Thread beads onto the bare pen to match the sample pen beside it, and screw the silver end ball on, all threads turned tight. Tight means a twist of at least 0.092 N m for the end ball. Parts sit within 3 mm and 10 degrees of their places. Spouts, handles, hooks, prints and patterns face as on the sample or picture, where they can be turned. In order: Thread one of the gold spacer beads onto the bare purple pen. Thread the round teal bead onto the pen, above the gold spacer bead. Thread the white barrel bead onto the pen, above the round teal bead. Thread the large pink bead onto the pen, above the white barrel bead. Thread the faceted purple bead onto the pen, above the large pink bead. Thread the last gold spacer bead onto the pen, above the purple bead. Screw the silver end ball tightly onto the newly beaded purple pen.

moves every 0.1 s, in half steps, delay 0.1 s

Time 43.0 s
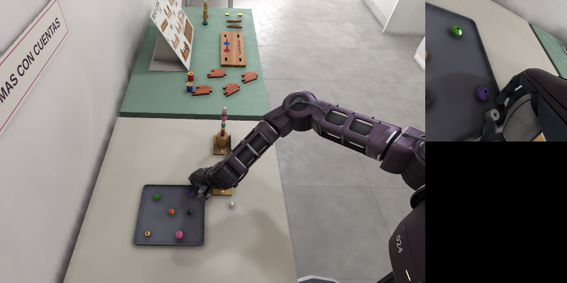C548 R493706380502600497434504575013t514522590i514557591m505537563r492534556l482533550e560631396

Ri501495500
Ri501495500
Rt500502500i500495500
Rt500503500i500495500
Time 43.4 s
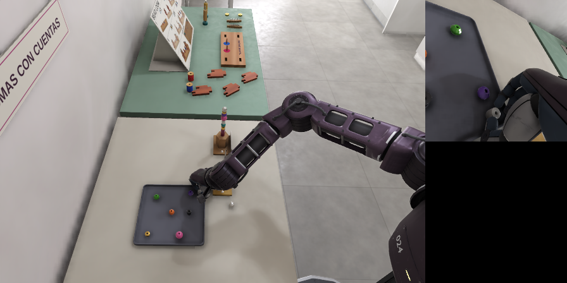C548 R493706380502600497434504575007t514525590i515551592m505537563r492534556l482533550e560631396

Rt500503500i500495500
Rt500500499i500499499
Rt501502498i501498498m500500498r500500498l501500499
R502498498t501503498i501497498m500500497l501500498
